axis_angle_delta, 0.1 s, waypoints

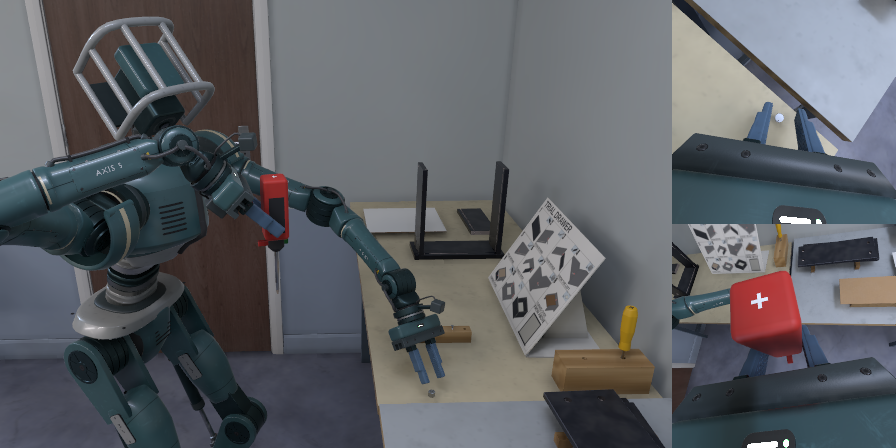R 428 -191 458, 58 42 -70, 58 -81 -1, 42. L 676 38 54, 48 -39 -79, -62 -78 1, 32. Base. Camera 860 -1047 829, -32 87 -36, 94 34 -1

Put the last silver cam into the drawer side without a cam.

right position: 0.0 0.0 0.1; rotation: 0.63 -0.76 -0.15 0.1; gripper: 3.2
left position: 0.2 0.0 -1.2; rotation: -0.32 0.64 0.70 0.6
base: 0.0 0.0 0.0
